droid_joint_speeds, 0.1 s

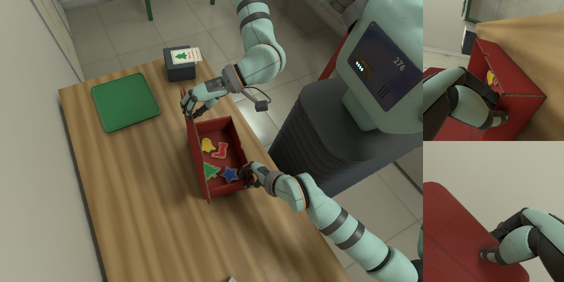R joints 103 41 -90 107 64 -93 130, 559 -20 276, 42 0 -91, 91 -1 42, 2, tips 13 31 105, 18 47 106, 4 45 107. L joints 36 54 -48 118 72 -53 -22, 432 110 71, 44 -4 -90, -3 100 -6, 7, tips 12 -26 105, 18 -46 107, 4 -46 107. Torso joints 301. Base. Camera 628 312 759, -17 -45 -87, -96 28 5

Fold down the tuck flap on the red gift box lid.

[-0.04, 0.01, -0.02, 0.08, -0.12, -0.05, 0.13, 1.00, 0.010, 0.073, -0.027, -0.009, 0.012, -0.016, 0.000, -0.027, -0.006, 0.00, 0.00, 0.00, 0.00, 0.00, 0.00, 0.00, 1.00, 0.008, -0.069, -0.019, 0.001, 0.045, -0.018, 0.000, 0.022, -0.008, 0.000, 0.000, 0.000, 0.00]
